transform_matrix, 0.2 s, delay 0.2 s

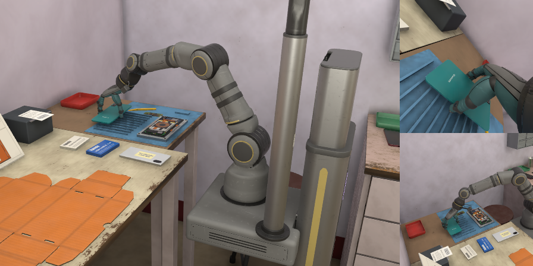R 592 -118 29, 1 -3 -100, 100 2 1, 71, tips 13 -1 105, 18 83 106, 4 83 105. Base. Camera -214 1134 581, 32 -86 -39, -93 -36 3
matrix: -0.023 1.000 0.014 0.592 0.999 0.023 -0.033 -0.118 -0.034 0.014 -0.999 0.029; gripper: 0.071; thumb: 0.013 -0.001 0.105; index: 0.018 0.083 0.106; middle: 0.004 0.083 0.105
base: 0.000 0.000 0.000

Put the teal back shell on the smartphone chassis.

matrix: -0.023 1.000 0.022 0.541 0.999 0.023 -0.024 -0.118 -0.024 0.021 -0.999 0.041; gripper: 0.057; thumb: 0.013 0.009 0.106; index: 0.018 0.077 0.107; middle: 0.004 0.078 0.106
